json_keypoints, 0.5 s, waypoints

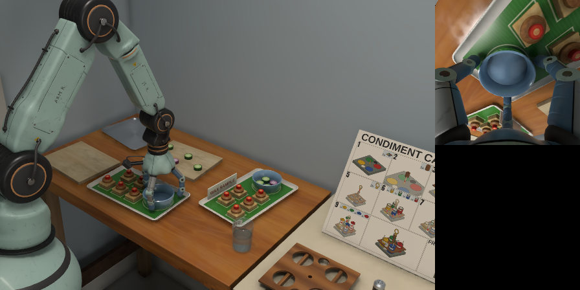R 360 -61 829, 0 0 -100, 94 33 0, 102, tips 0 -60 146, 51 30 147, -51 29 147. Base. Camera -535 -900 1663, 72 51 -48, 59 -81 3
{"arm": {"points": [359.8, -60.8, 948.9, 302.1, -80.9, 829.0, 417.3, -40.7, 828.9], "thumb": [0.0, -59.5, 146.5], "index": [50.7, 29.6, 146.6], "middle": [-51.1, 29.2, 146.7]}, "base": [0.0, 0.0, 0.000]}

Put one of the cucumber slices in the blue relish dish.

{"arm": {"points": [399.6, -58.1, 997.8, 344.3, -82.8, 877.7, 455.7, -33.3, 878.0], "thumb": [0.0, -59.4, 146.5], "index": [50.9, 29.3, 146.7], "middle": [-51.5, 29.2, 146.7]}}
